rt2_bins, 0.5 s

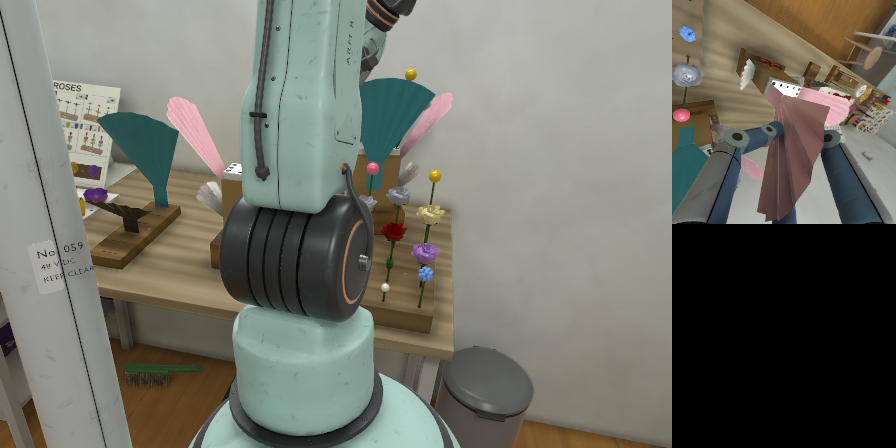R 363 -266 361, 44 35 -83, 66 50 56, 0, tips 0 -9 147, 7 4 146, -5 4 147. Base. Camera -376 212 570, 71 -51 -47, -55 -83 7

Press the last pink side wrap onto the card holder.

0 132 112 62 133 139 160 255 128 128 128 128 128 128 128 128 128 128 128 128
